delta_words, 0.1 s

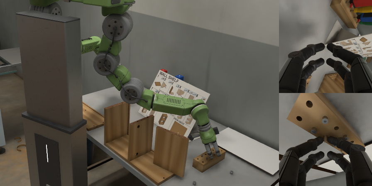R 400 840 1205, 42 91 -3, 6 0 100, 7, tips 18 -11 146, 18 12 146, -18 11 146, -18 -10 146. L -97 708 1841, 64 74 -20, 71 -67 -23, 3, tips 19 10 147, 18 -10 147, -18 -9 146, -18 10 147. Base. Camera 909, 2 41 91, 100 -5 0

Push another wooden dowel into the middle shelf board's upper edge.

R right 0 close 7t500504500i500497500m500497500r500503501 L right 0 open 1i500501500m500501500r500499500 B500500500
